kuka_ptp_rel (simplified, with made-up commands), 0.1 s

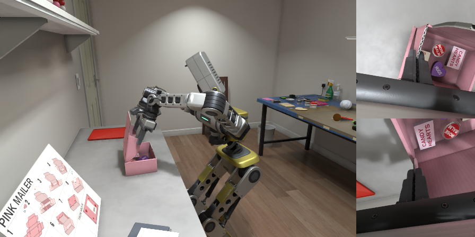R joints 111 28 -87 98 -94 96 -98, 491 -94 963, 42 -7 -90, 21 98 2, 2. L joints 132 27 -115 95 105 -70 61, 516 100 964, 43 -3 -90, -4 -100 2, 2. Torso joints 240. Base. Camera 728 1129 1390, -36 -89 -29, -93 38 -2

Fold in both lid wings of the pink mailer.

R: PTP_REL {A1 -0.06, A2 0.92, A3 -2.04, A4 6.87, A5 -6.23, A6 -0.69, A7 5.40}
R: GRIP(0.0)
L: PTP_REL {A1 1.47, A2 1.81, A3 -2.39, A4 7.85, A5 -9.57, A6 3.71, A7 8.78}
L: GRIP(4.3)
